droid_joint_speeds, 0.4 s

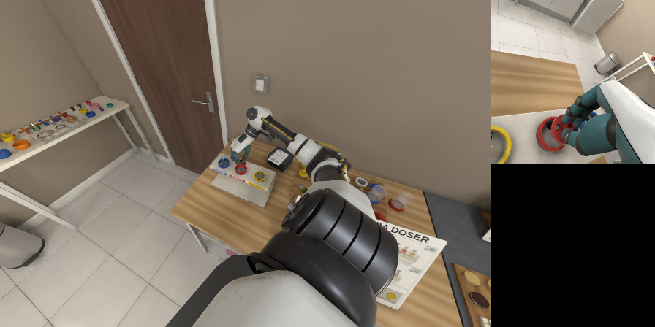R joints 12 60 89 94 -86 -65, 408 -453 206, 0 0 -100, 40 92 0, 4, tips 15 37 125, 24 57 126, 6 57 125, -10 42 56, -22 42 51. Torso joints 455. Base. Head -49 47. Camera 43 -67 757, 45 -51 -73, -75 -66 0

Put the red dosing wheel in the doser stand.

[-0.02, -0.15, -0.12, -0.14, 0.02, -0.13, 1.00, 0.000, 0.000, 0.000, 0.000, 0.000, 0.000, 0.000, 0.000, 0.000, 0.000, 0.000, 0.000, 0.000, 0.000, 0.000, 0.000, 0.000, 0.000, 0.000, 0.00, 0.00]
